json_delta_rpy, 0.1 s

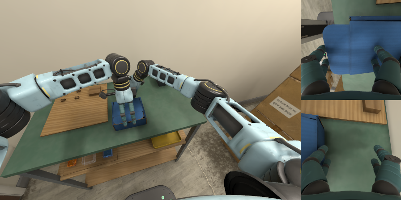R 655 -9 62, 25 53 -81, 96 -4 26, 103, tips 19 -59 131, 19 59 131, -19 60 132, -19 -59 131. L 450 -1 114, -19 0 -98, 98 -1 -19, 105, tips 19 60 131, 19 -62 131, -19 -62 131, -19 60 131. Base. Head -15 47. Camera 132 -21 521, 66 -18 -73, -26 -97 0

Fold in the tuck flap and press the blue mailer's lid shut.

{"left": {"position": {"x": 1.7, "y": 0.2, "z": -2.5}, "rotation": {"roll": -0.1, "pitch": -2.5, "yaw": 0.0}, "grip": 0.93}}
